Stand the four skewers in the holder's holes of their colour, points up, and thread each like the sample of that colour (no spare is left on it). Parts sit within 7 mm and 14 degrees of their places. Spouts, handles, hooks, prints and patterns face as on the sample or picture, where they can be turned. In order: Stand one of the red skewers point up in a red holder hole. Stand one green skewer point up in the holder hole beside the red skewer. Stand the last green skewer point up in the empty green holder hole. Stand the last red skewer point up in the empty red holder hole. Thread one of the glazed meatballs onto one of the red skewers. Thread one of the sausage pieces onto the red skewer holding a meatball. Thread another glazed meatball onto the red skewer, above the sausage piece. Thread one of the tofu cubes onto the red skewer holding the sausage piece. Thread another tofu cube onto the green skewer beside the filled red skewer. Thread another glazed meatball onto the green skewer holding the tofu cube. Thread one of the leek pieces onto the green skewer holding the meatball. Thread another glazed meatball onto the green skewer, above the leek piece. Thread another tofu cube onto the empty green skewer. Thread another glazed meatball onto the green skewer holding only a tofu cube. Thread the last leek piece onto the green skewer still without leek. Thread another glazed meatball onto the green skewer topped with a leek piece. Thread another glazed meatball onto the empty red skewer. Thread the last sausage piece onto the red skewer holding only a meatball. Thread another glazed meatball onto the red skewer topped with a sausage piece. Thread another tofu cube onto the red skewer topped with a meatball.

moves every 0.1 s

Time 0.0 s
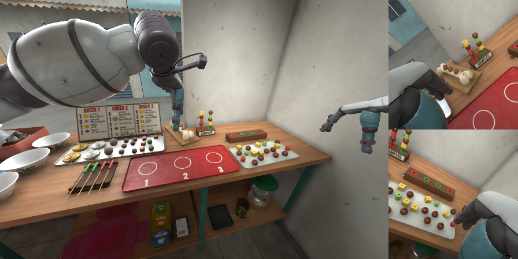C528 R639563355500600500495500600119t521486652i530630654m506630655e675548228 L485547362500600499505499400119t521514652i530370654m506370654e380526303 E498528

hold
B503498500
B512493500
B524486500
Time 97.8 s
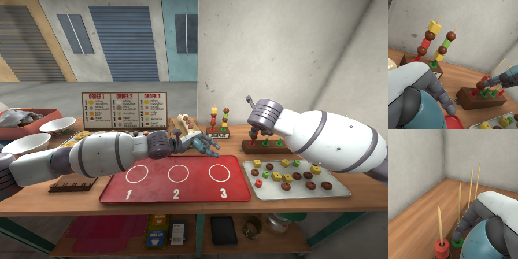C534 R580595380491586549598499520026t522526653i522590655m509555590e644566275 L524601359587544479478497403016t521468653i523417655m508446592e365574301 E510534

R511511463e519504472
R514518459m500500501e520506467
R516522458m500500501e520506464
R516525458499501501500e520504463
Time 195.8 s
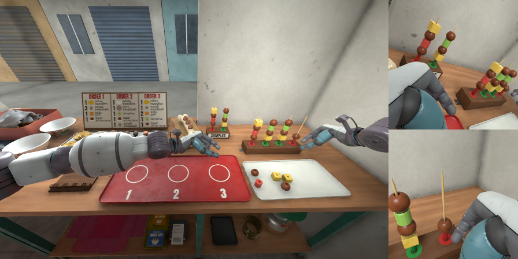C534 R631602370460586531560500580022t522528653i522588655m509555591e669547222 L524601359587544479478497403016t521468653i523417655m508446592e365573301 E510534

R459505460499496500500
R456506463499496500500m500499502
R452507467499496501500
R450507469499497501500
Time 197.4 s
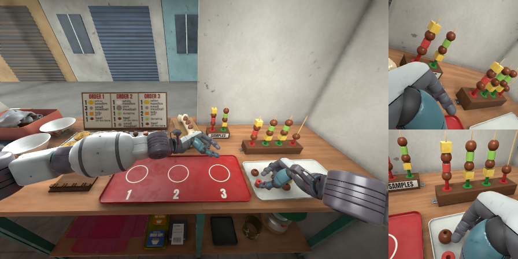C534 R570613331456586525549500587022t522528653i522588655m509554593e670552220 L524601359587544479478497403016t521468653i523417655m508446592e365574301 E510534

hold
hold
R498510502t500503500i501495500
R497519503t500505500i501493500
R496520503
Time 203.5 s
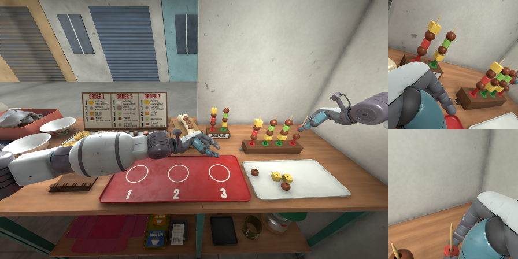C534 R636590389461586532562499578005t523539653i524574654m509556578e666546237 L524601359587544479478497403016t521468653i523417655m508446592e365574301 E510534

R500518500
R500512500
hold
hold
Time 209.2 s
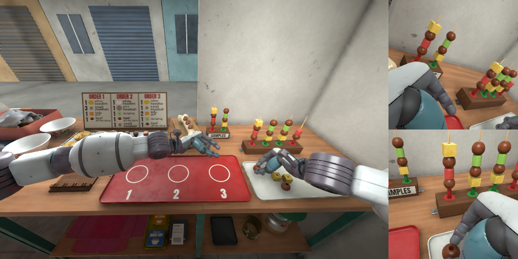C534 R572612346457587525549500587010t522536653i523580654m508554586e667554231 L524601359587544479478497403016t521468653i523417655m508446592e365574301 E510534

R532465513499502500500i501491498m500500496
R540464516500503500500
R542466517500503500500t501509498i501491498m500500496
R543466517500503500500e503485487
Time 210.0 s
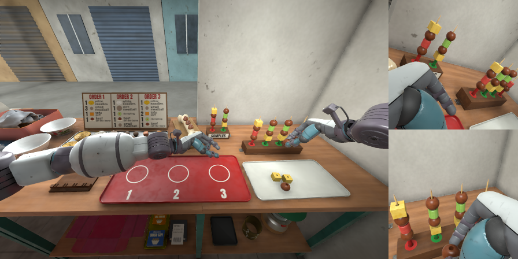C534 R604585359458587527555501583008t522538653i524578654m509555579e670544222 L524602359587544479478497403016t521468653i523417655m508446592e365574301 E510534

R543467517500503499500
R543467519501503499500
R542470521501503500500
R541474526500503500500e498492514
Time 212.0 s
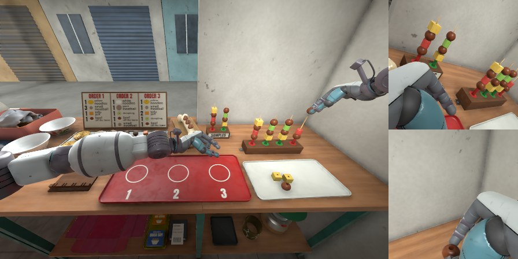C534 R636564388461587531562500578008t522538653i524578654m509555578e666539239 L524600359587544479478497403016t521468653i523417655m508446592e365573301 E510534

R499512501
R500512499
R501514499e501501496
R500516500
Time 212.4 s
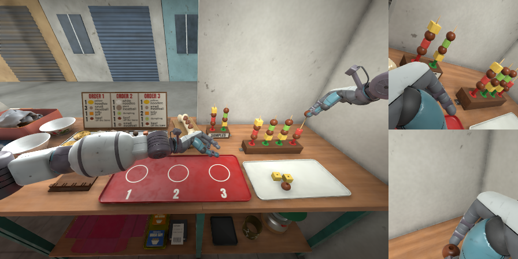C534 R636569388461587531562500578008t522538653i524578654m509555578e666541238 L524601359587544479478497403016t521468653i523417655m508446592e365573301 E510534

R500518501
R500521500
R501521500
R500521500
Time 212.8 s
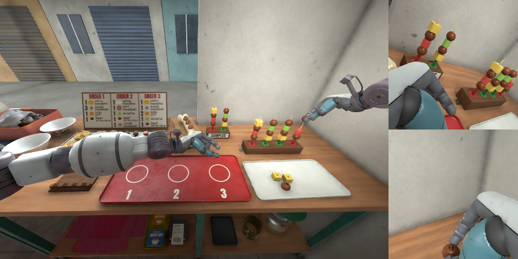C534 R636575388461587532562500578007t522539653i524578654m509555578e666542238 L524601359587544479478497403016t521468653i523417655m508446592e365574301 E510534

R500520500
R499521500
R500520500
R500520500
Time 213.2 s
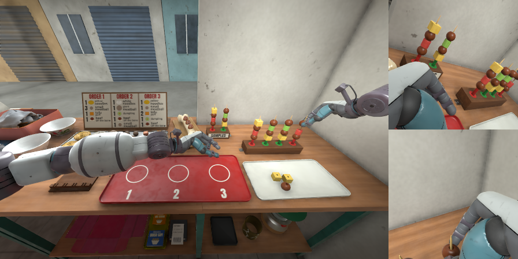C534 R636581388461586532562500578007t522539653i524578654m509555578e666545237 L524601359587544479478497403016t521468653i523417655m508446592e365574301 E510534

R500517500
R500513501
R500508501
hold
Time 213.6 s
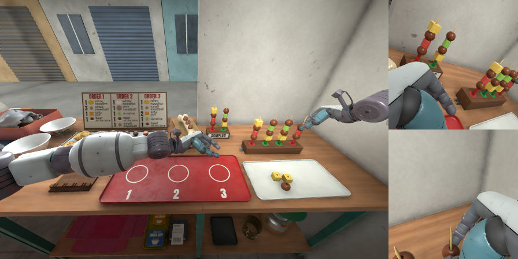C534 R636587388461586532562500578007t522539653i524578654m509555578e666546237 L524601359587544479478497403016t521468653i523417655m508446592e365574301 E510534

hold
R500502500
hold
Rt501504499i501495499
R500501500t501500500i500499500
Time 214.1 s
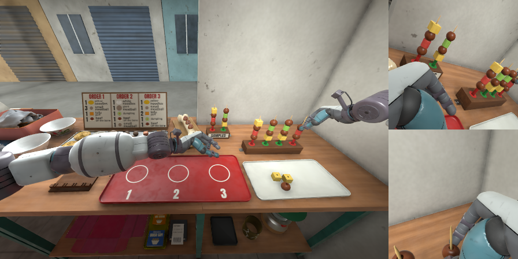C534 R636587388461586532562500578008t522538653i524578655m509555578e666546237 L524601359587544479478497403016t521468653i523417655m508446592e365574301 E510534

Rt500499500i500501500
R500500500
Rt500499500i500501500e500497500
Ri500501500
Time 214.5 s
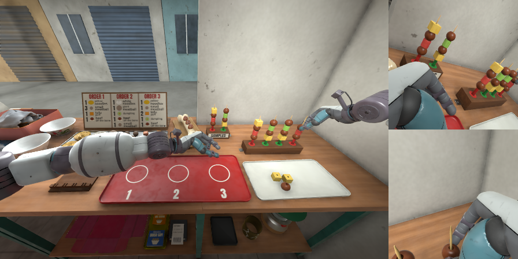C534 R636587388461587531562500578011t522536653i524580655m509555578e666546237 L524601359587544479478497403016t521468653i523417655m508446592e365574301 E510534

Rt499495500i499505500m500500501
R500501500t499491500i498509500m500499507
R502500499m500498509
R505500496t500495500i500503500m500498509
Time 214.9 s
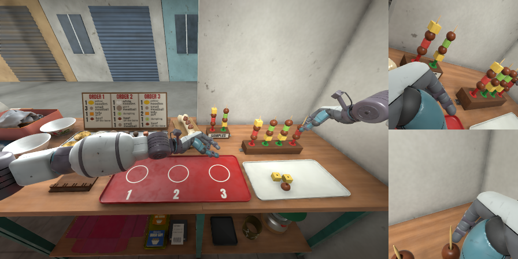C534 R636587388461587531562500578022t521528653i522589655m509554586e666546237 L524601359587544479478497403016t521468653i523417655m508446592e365574301 E510534

R509500490500499500500t500499500m500500507
R511500483500498500500i500499500m500502504
R507502475500495500500m500500503
R497506468500491500500m500500502
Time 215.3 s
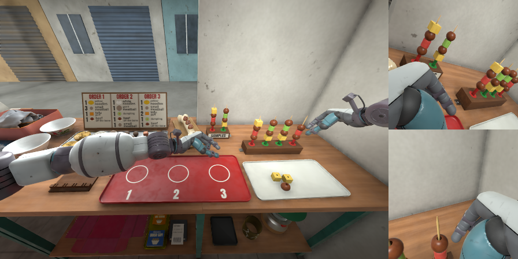C534 R639588380460587529559500581023t521528653i522589655m509554591e668546230 L524601359587544479478497403016t521468653i523417655m508446592e365574301 E510534

R486512461500487500500m500500502
R478515458500485500500
R473518456500483501500
R471519457499483501500
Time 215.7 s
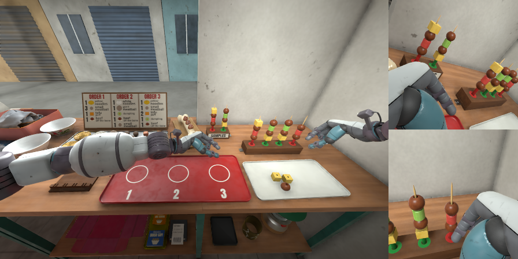C534 R630594363455587521541499591023t521528653i522589655m509554593e670546217 L524601359587544479478497403016t521468653i523417655m508446592e365574301 E510534

R470520458499483501500
R467521462499482501500
R464524465499482501500
R462525468499482500500
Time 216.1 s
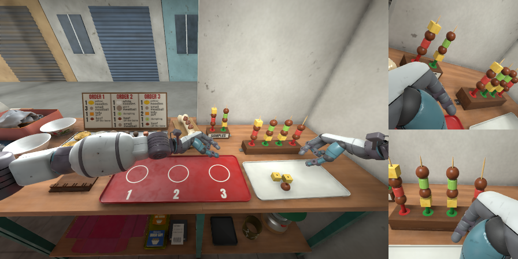C534 R617602348451587510519500598023t521528653i522589655m509554593e671547207 L524601359587544479478497403016t521468653i523417655m508446592e365574301 E510534

R462525473499484501500
R466525478499487501500
R474522485500491501500e500501503
R484517492
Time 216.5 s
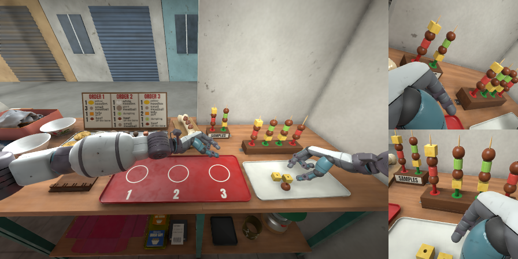C534 R605611339450587502503500600023t521528653i522588655m509554593e671547205 L524601359587544479478497403016t521468653i523417655m508446592e365573301 E510534

R492509498500498500500
hold
hold
R500500500
hold
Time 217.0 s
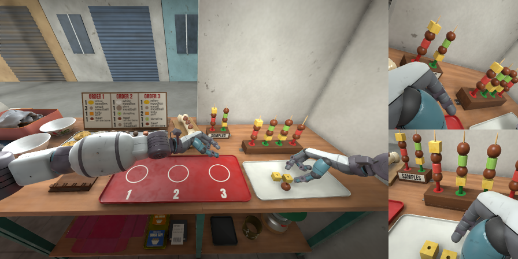C534 R604613339451587501502500600023t521528653i522588655m509554593e671547206 L524601359587544479478497403016t521468653i523417655m508446592e365573301 E510534

R500502500t500501500i500498500
R498510500t500505500i501494500
R496519501
R495519501t500504500i501494500
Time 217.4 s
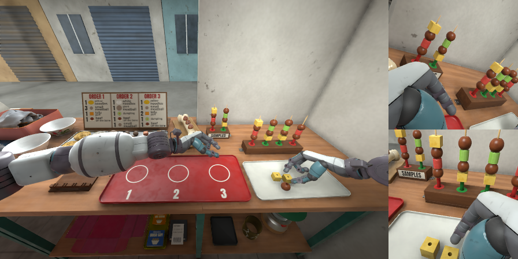C534 R603618339450587501502500600016t521532653i523583655m509554593e671548207 L524601359587544479478497403016t521468653i523417655m508446592e365574301 E510534

R497513500t500504500i500495500
Ri500495500
Rt500504500i500495500
R500500500t500501499i500497499
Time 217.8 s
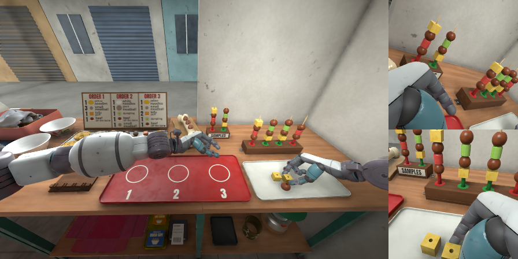C534 R602620339450587501502500600012t521534653i523579655m509554593e671549208 L524601359587544479478497403016t521468653i523417655m508446592e365574301 E510534

Rt500504499i501495498m500500498
Rt500507498i501493498m500499496
hold
Rt501507499m500500496
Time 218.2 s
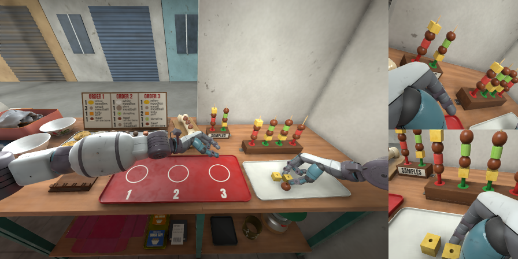C534 R602620339450587501502500600009t521535653i523577655m509554589e671549208 L524601359587544479478497403016t521468653i523417655m508446592e365573301 E510534

R500499500t501507499i501494499m500500496
R500494500m500500496
R500487500t501507499i501493499m500500496
R504477503
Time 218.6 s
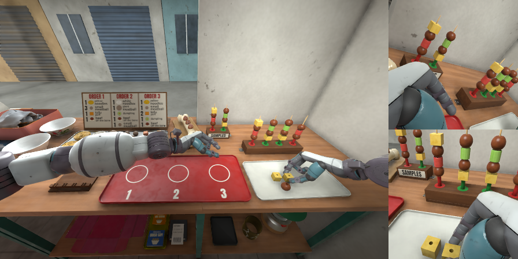C534 R603617339450587501502500600008t521537653i524577655m509554584e671548207 L524601359587544479478497403016t521468653i523417655m508446592e365573301 E510534

R509468508t501507499i501492498m500500496
R518462516
R525461521500501500500t501507498m500500497
R531461526m500501498
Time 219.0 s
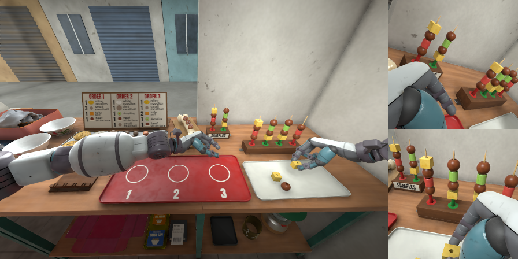C534 R610602346450587501503500600007t521537653i524576655m509554581e671547209 L524601359587544479478497403016t521468653i523417655m508446592e365573301 E510534

R533461527e500493515
R534461528500501500500m500502498
R533460528
R533462527
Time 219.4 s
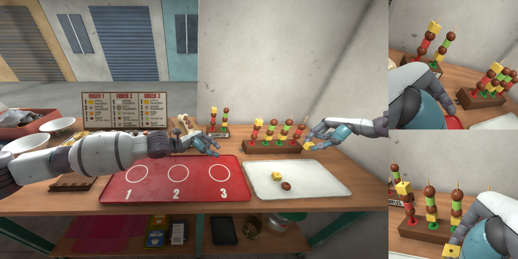C534 R623586357450587502504500600008t521537653i524576655m509556578e671544216 L524600359587544479478497403016t521468653i523417655m508446592e365573301 E510534

R533462527500501500500
R534461527
R533462528
R530465531500501500500
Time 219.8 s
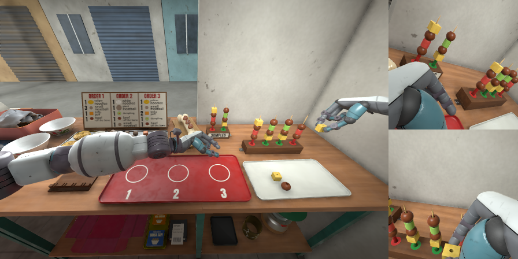C534 R637570368450586502504500600008t521537653i524576655m509556578e669542226 L524600359587544479478497403016t521468653i523417655m508446592e365573301 E510534

R526470535500502499500e491491538
R517479541500502499500e488491543
R509487544e486492544
R504497537e487497538
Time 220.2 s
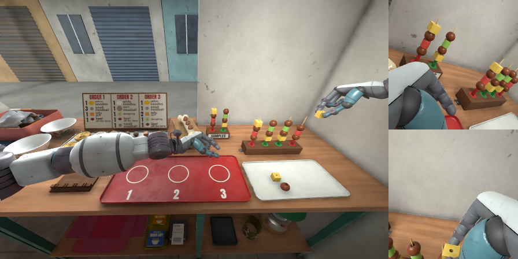C534 R643564384450586502506501600008t521537653i524576655m509556578e664540243 L524602359587544479478497403016t521468653i523417655m508446592e365573301 E510534

R502499527e490499525
R501498513e495499513
R500501504e498499504
Le500501500
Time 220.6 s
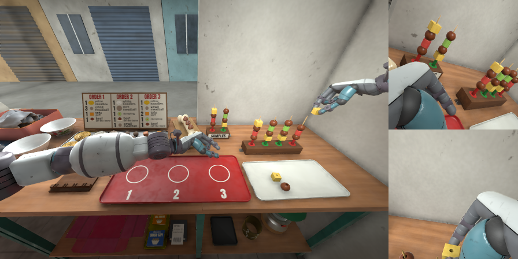C534 R643564389450587503506501600008t521537653i524576655m509556578e661541251 L524602359587544479478497403016t521468653i523417655m508446592e365574301 E510534

hold
hold
hold
R496500500
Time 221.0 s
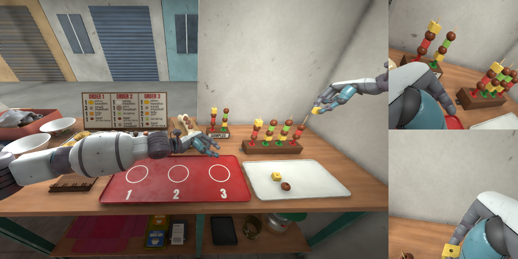C534 R643563389450587503506500600008t521537653i524576655m509556578e661540250 L524601359587544479478497403016t521468653i523417655m508446592e365574301 E510534

R491501500
R485501500e501496497
R482502501
R486504501
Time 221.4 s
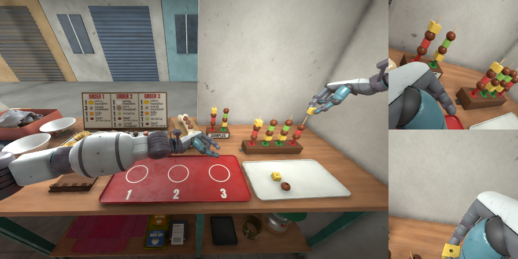C534 R637564389450587503506500600008t521537653i524576655m509556578e662539250 L524601359587544479478497403016t521468653i523417655m508446592e365574301 E510534

R492507500
R498510500
R500510500t502506499
R500510500
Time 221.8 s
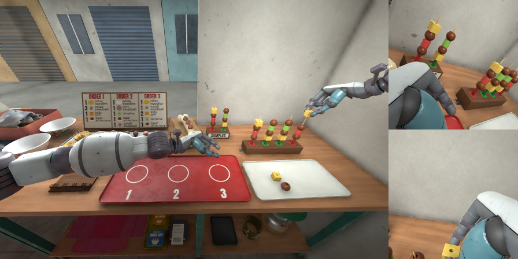C534 R636567389450587503506500600008t522537653i524576655m509556578e662540249 L524601359587544479478497403016t521468653i523417655m508446592e365574301 E510534

R500510500
R500512500
R500514500
R500515501
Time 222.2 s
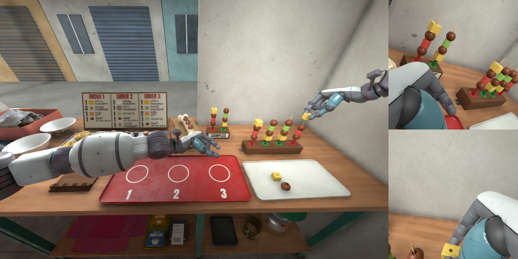C534 R636571389450587503506500600008t523537653i524575655m509556578e662542249 L524601359587544479478497403016t521468653i523417655m508446592e365574301 E510534

R500516501
R500516501
R500516501
R500512501
